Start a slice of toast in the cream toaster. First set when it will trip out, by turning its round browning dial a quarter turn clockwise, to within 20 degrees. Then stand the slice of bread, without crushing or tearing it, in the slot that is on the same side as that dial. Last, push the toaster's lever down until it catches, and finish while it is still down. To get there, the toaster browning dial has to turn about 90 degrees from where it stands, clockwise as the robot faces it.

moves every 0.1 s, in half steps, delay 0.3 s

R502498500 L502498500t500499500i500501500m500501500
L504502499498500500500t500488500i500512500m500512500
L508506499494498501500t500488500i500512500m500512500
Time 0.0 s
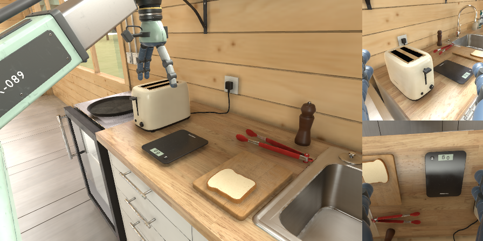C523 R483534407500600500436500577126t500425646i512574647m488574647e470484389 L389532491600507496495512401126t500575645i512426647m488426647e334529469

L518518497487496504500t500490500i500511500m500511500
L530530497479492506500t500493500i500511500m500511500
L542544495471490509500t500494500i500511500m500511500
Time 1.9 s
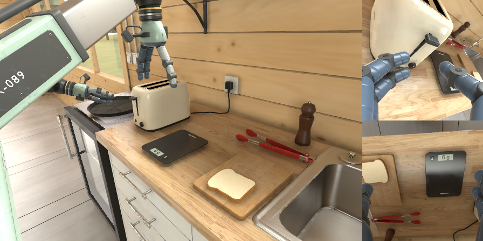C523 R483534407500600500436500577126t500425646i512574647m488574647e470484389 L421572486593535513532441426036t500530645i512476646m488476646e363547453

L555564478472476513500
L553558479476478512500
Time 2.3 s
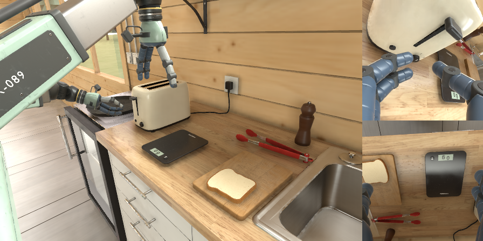C523 R483534407500600500436500577126t500425646i512574647m488574647e470484389 L431584483588544517546431443030t500524645i512477646m488477646e373551448

L524528486489488506500
L515514491494492503500
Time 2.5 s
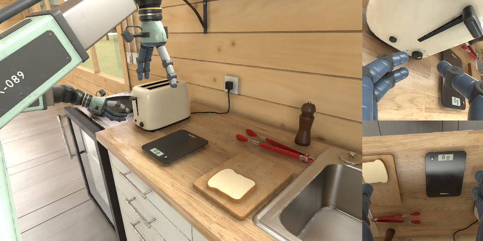C523 R483534407500600500436500577126t500425646i512574647m488574647e470484389 L436589481585549519552429453037t500528646i512474646m488474646e378553445

hold
hold
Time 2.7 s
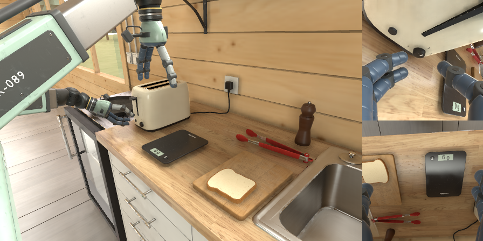C523 R483534407500600500436500577126t500425646i512574647m488574647e470484389 L439594479583552521556428459037t500528646i512473646m488473646e381555443

L500500500
hold
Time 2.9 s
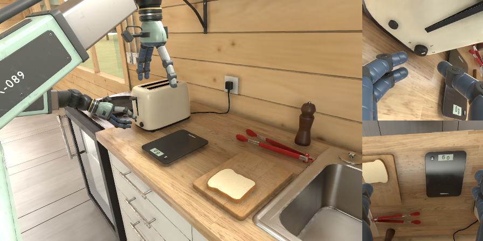C523 R483534407500600500436500577126t500425646i512574647m488574647e470484389 L441595478581554522558427463037t500528646i512473646m488473646e383556442

Lt500499500i500501500m500501500
L502500500t500498499
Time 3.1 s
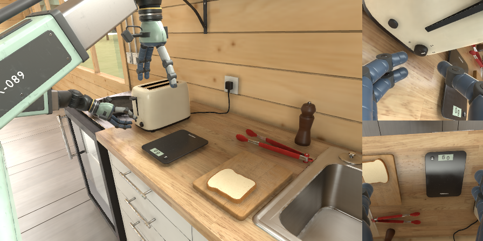C523 R483534407500600500436500577126t500425646i512574647m488574647e470484389 L441596478581554523558427463037t500528646i512473646m488473646e383556442

L506502501t500493498i500504499m500504499
L513508502t500498500i500501500m500501500
L521514504t500494499i500504499m500504499
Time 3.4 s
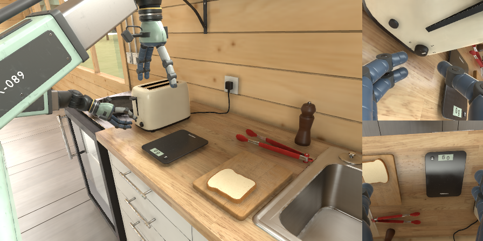C523 R483534407500600500436500577126t500425646i512574647m488574647e470484389 L441596478581554523558427463037t500528646i512473646m488473646e383556442

L525520506t500499500i500501500m500501500
L530524507t500495498i500505499m500505499
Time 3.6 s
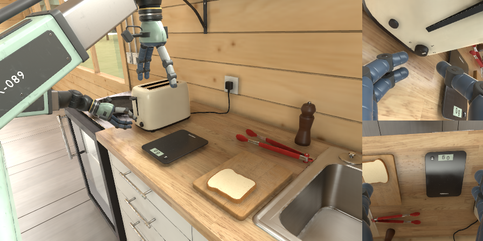C523 R483534407500600500436500577126t500425646i512574647m488574647e470484389 L441596478581554523558427463033t500525645i512475646m488475646e384556442

L529524505t500500501i500500501m500500501
L527522505t500495500i500503500m500503500
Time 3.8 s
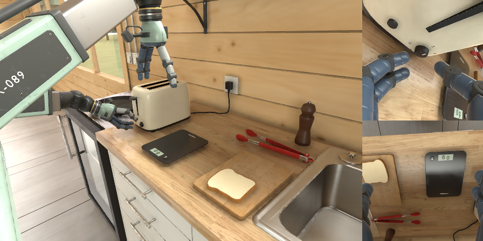C523 R483534407500600500436500577126t500425646i512574647m488574647e470484389 L443597479581554523558427463030t500523645i512476646m488476646e385557442

L521516502t500504502i500499501m500499501
L513510502
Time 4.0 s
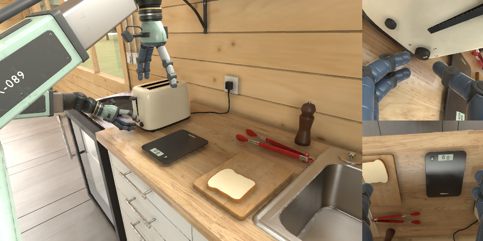C523 R483534407500600500436500577126t500425646i512574647m488574647e470484389 L445599479581554523558427463026t500521644i512477645m488477645e387559443

L508504501
hold
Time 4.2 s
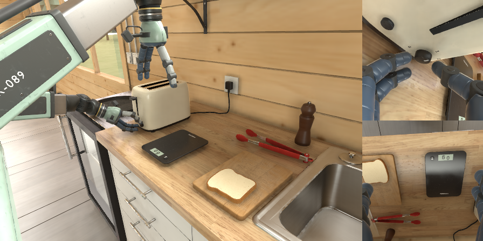C523 R483534407500600500436500577126t500425646i512574647m488574647e470484389 L448601480581553523558427463025t500520644i512478646m488478646e389561444

Lm500499500
Lt500498500m500501500
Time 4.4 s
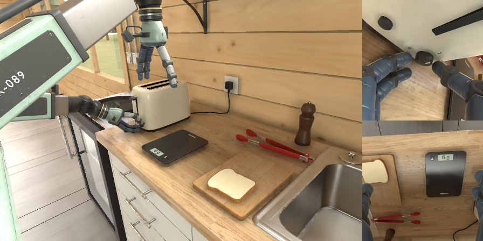C523 R483534407500600500436500577126t500425646i512574647m488574647e470484389 L449603480581554523558427463027t500522645i512478646m488478646e390562444

L502500502t500494500i500504501m500504501
Lm500504501
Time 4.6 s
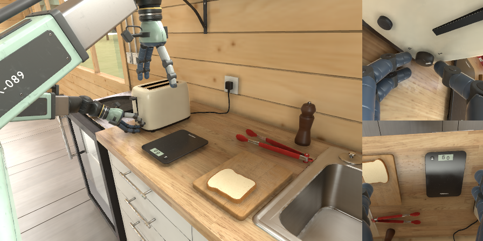C523 R483534407500600500436500577126t500425646i512574647m488574647e470484389 L449603480581554523558427463029t500524646i512478646m488478646e390562444

Lt500494500i500504500m500505500
L504500501500502500500t500499500i500506500m500506500
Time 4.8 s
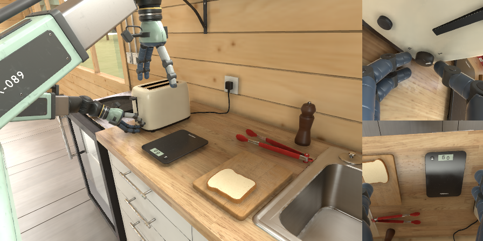C523 R483534407500600500436500577126t500425646i512574647m488574647e470484389 L449603480581554523558428463027t500523646i512478646m488478646e390562444

Lm500504499
Lt500500499
